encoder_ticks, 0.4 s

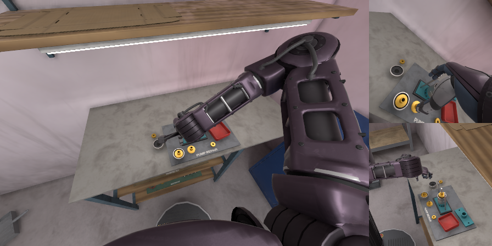R joints 110 26 -122 137 47 -73 117, 402 -21 1097, 0 2 -100, 99 11 0, 68, tips 12 -1 104, 20 79 105, 5 79 106, -8 33 56, -18 32 50. Torso joints 807. Base. Head -7 52. Camera 125 -9 1521, 62 -8 -78, -12 -99 0
3296,2343,661,3604,2584,1222,3375,68,12,-1,104,20,79,105,5,79,106,-8,33,56,-18,32,50,807,0,0,2048,1969,2635

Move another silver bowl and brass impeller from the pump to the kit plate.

3279,2424,680,3556,2600,1209,3453,68,12,-1,104,20,79,105,5,80,105,-8,34,55,-17,32,50,807,0,0,2048,1969,2635
